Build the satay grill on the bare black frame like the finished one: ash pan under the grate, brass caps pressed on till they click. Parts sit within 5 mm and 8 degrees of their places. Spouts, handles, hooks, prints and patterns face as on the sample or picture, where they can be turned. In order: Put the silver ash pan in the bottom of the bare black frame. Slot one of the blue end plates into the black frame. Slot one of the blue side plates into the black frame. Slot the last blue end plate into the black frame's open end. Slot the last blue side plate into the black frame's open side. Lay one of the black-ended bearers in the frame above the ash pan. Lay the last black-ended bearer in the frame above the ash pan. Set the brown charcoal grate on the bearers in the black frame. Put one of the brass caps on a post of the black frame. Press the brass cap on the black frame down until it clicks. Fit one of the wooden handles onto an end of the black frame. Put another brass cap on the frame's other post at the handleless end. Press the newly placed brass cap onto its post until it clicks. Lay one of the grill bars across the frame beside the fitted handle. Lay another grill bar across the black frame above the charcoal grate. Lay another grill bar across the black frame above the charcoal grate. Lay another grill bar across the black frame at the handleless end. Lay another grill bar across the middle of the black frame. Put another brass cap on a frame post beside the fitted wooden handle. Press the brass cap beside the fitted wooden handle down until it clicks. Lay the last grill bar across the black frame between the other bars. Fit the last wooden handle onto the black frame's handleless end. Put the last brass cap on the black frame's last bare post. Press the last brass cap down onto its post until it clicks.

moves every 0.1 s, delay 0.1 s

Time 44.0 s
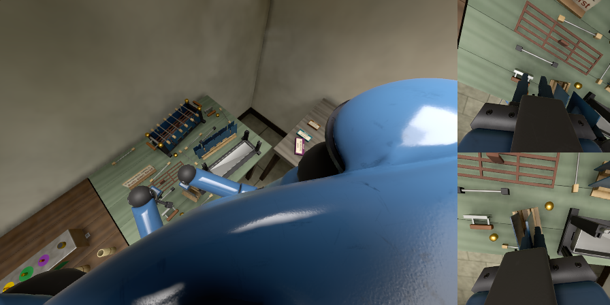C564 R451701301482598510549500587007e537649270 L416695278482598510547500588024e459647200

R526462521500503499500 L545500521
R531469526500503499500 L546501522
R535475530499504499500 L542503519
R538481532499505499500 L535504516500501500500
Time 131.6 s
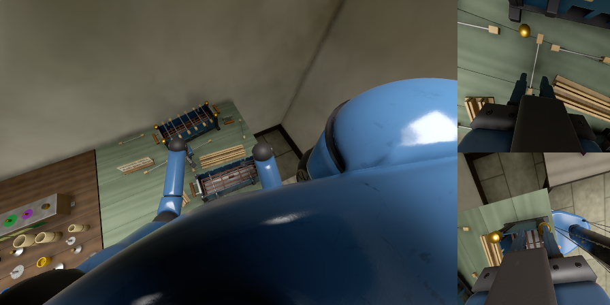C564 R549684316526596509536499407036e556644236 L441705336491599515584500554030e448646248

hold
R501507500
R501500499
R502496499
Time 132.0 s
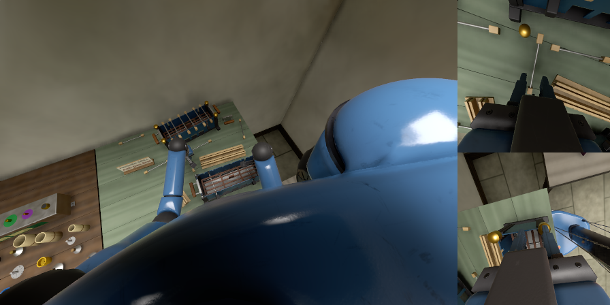C564 R549684316526596509536499407036e555644236 L441705336491599515584500554030e448646248

R502493496
R504495488
R506499483
R505505488
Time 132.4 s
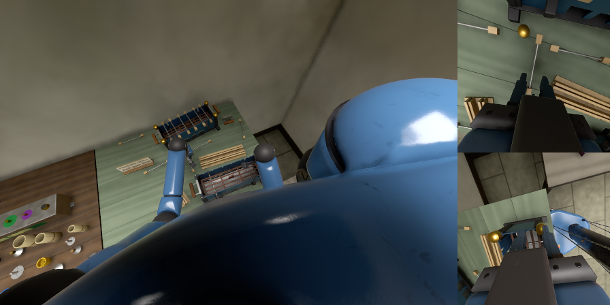C564 R550682313524597509536500407036e555642232 L441705336491599514584500554030e448646247

R502510496
R501512500
R500511501
hold
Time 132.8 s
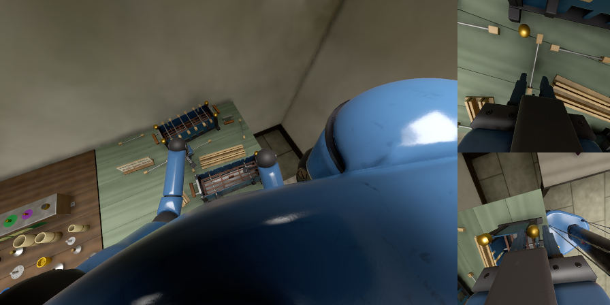C564 R551685310524597510536500407036e556640228 L441705336491599515584500554030e448646248

R500502499
R500500499500500500464
hold
hold
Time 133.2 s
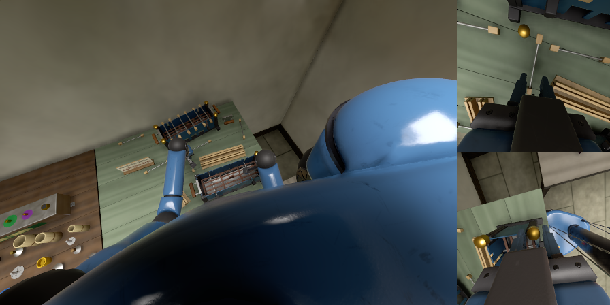C564 R551687310524597509536500407036e556640228 L441705336491599515584500554030e448646248

hold
hold
hold
hold
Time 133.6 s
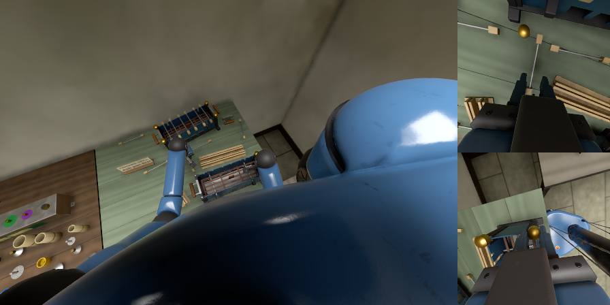C564 R551687310524597510536500407026e556640227 L441705336491599514584500554030e448646248

hold
R500499499
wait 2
R500499499500500500510 L500510499
L500520499
L500526499
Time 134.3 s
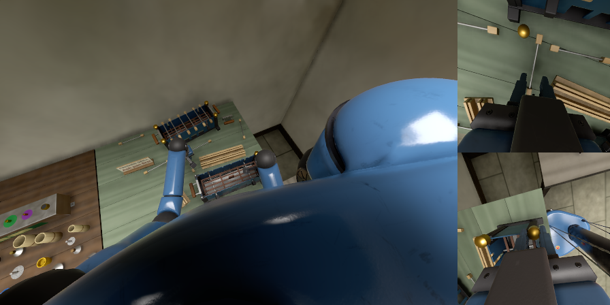C564 R551687310524597510536500407026e556640227 L441707336491599514584500554030e448646248

L500527499501499501500
L500523499
L501516500
L500507500
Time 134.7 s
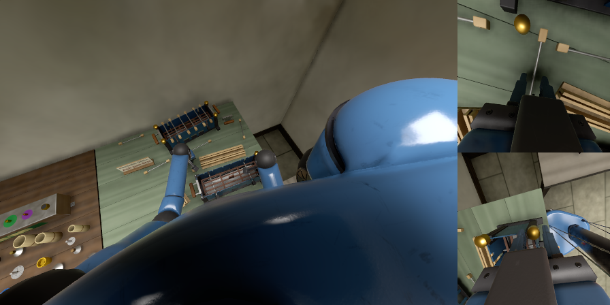C564 R551687310524597510536500407036e556640227 L441718336490598515584500555030e448646249

L500502500
hold
L500499500500500500470
L500499500
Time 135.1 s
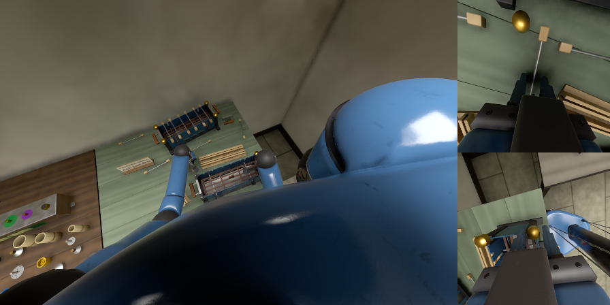C564 R551687310524597510536500407036e556640227 L441720336490598515584500554030e448646249

hold
hold
hold
hold
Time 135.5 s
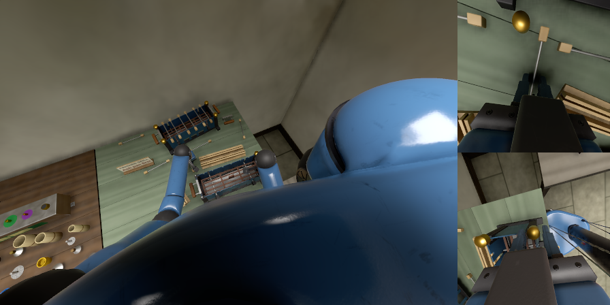C564 R551687310524597510536500407036e556640228 L441720336490598515584500554014e448646249

hold
hold
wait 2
L500488500
R500498500 L500475500
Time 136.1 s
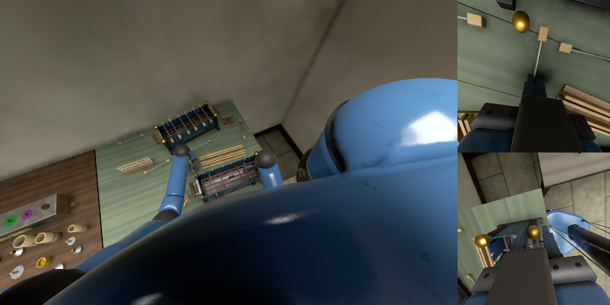C564 R551687310524597510536500407036e556640227 L441720336490598515584500554004e448646249

R501489500 L501463499
R499481502501500500480 L502455497
R488479510505499500500 L505451494500501500500
R476482519509497501500 L508450490500502500500
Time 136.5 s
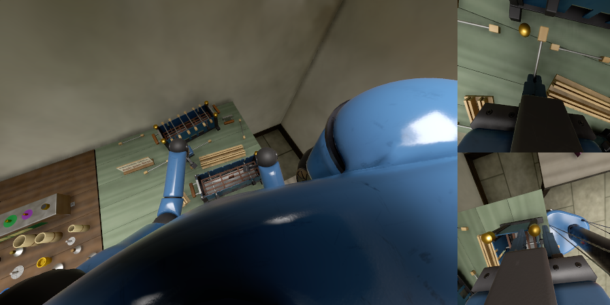C564 R550681311524596511536502407035e556641228 L442702335490598515584500554004e448646247

R467491526510497502500 L514454483499502500500
R462500529508498503500 L521461475499503500500
R460505530504498503500 L526471468499504500500
R459507529502499503500 L530480463499505500500
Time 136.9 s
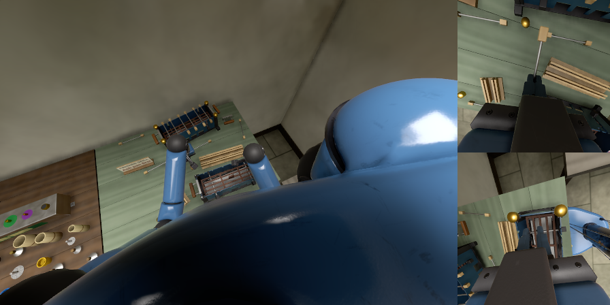C564 R535678322521595524540515409016e561644239 L449683326491598516586500551004e449648242

R459509528501500503500 L532489461500505499500
R460509528500500503500 L533496459500505499500
R461509527 L534502458499505500500
R461510527499500502500 L534505460499505500500
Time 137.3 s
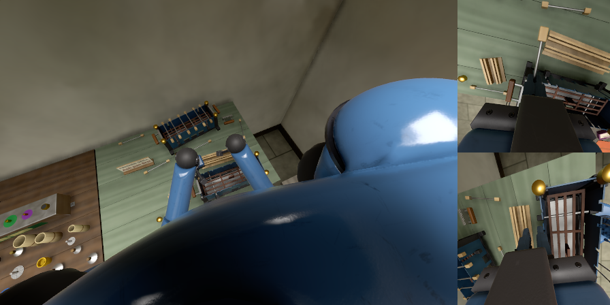C564 R517682335517595525539517410016e554649257 L463679309492598517590500544004e450650229

R461511528 L530509464500505499500
R461511528498500501500 L525513470500504499500
R462511527496500500500 L516514481
R463511526495501498500 L508513491499501500500
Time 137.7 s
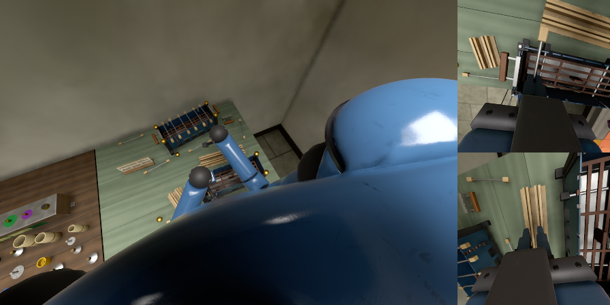C564 R500688348517596522539514409016e541650273 L475683295493598517592500538004e446650217

R468510522494502497500 L503509497
R474509518493502496500
R482507511494501496500
R490505506496501498500
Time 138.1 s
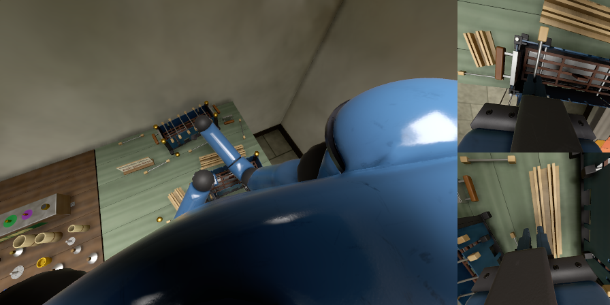C564 R487692356523597512537503407016e527645288 L477686293493598516593500538004e446650215

R496502502498501499500 L500500499
hold
hold
hold
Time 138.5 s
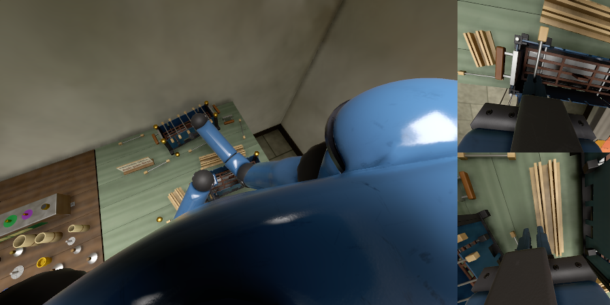C564 R485693358525596509536500407016e523643293 L476686293493598516593500538004e445650215

L500503500
L500506499
L501506499
L501506500
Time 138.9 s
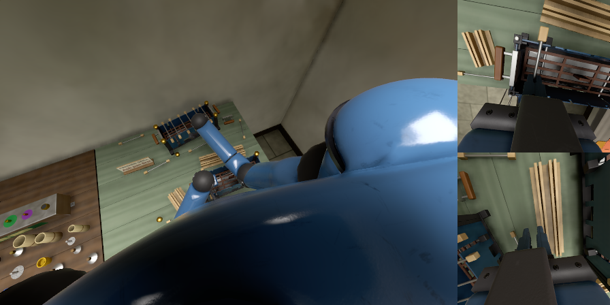C564 R485693358525596509536500407016e523643293 L477688293493598516593500538004e445650215

L500506500
L500505500
L500504500
L500504500500499499500
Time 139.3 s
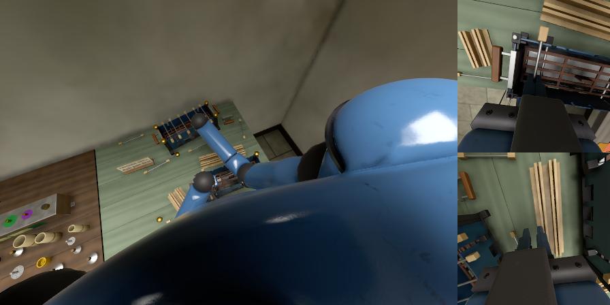C564 R485693358524597509536500407016e523643293 L477690293493598516593500538004e445650214

L500505500
R500500500 L500504500500498500510
L500502500
hold
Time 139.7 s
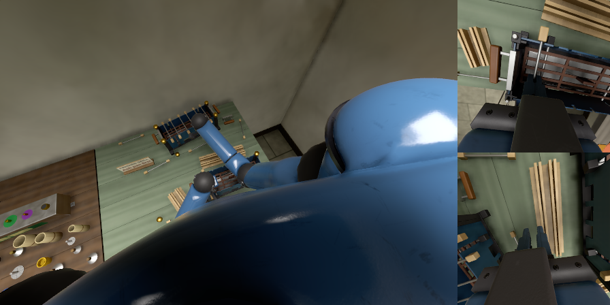C564 R485693358525596509536500407016e523643293 L477692293493598516592500539004e445650214

hold
hold
hold
R489503501500498503500 L500488500
R477507503501496506500 L497477501500502500509
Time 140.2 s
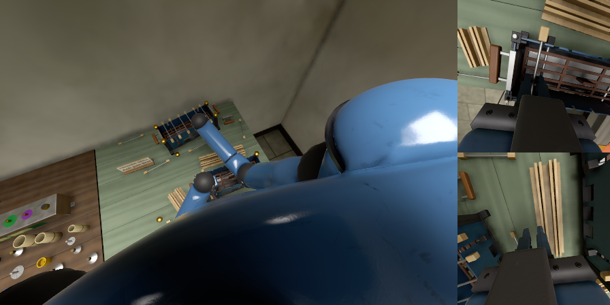C564 R485693358525596509536500407016e523643293 L477692293493598516592500540014e445650214

R465511504501494508500 L486475507500508500500
R455514505501493511500 L474479514500514500500
R450516505500492512500 L466487518500517500500
R450517505500492512500 L464495519500518500500
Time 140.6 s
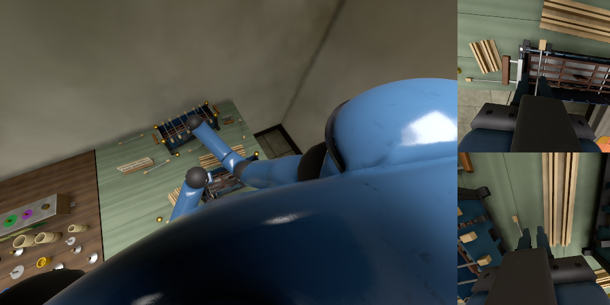C564 R470698359512599512543506410016e519641295 L470682296495598517596500529023e446650216

R457518505500493511500 L465499518500518501500
R466519504500495509500 L465501518500519501500
R479518502500497506500 L465503518500519501500
R491514500 L465504518501518500500
